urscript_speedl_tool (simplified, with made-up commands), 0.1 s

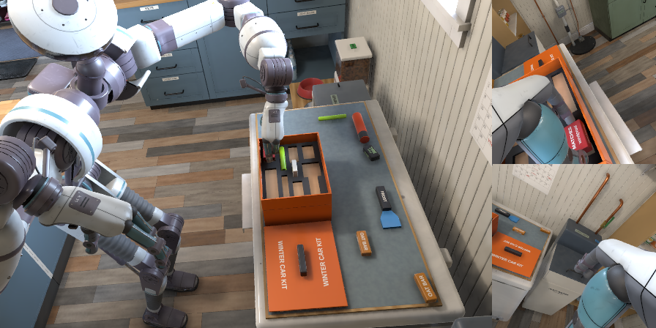R -299 601 427, 0 100 -1, 98 0 -19, 119, tips 21 -14 152, 30 130 154, 6 130 155. L -41 891 978, -12 98 17, -2 -17 98, 29, tips 21 -24 153, 22 -92 155, 9 -55 80. Base. Camera 1018, -9 69 72, 99 13 0

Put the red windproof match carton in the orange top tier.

right: speedl(in_tool([0.000, 0.000, 0.000, 0.00, 0.00, 0.00]), a=5)
right: rq_move(0)
right: set_thumb([0.000, 0.000, 0.000])
right: set_index([0.000, 0.000, 0.000])
right: set_middle([0.000, 0.000, 0.000])
left: speedl(in_tool([-0.014, -0.008, 0.000, -0.04, -0.07, -0.01]), a=5)
left: rq_move(225)
left: set_thumb([0.000, 0.000, 0.000])
left: set_index([0.000, 0.000, 0.000])
left: set_middle([0.000, 0.000, 0.000])
set_base([0.000, 0.000, 0.00])
